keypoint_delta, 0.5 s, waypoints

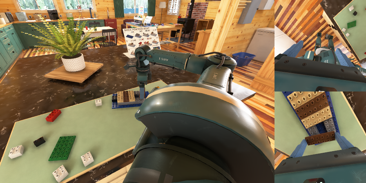R 28 385 555, 1 100 -1, 6 0 100, 95. L -326 -26 -110, 0 100 0, 44 0 90, 110. Base. Head -64 35. Camera 461, 0 57 82, 100 0 0

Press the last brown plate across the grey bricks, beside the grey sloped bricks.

R473513509518500512478499491 L500500500 B500500500 E500500
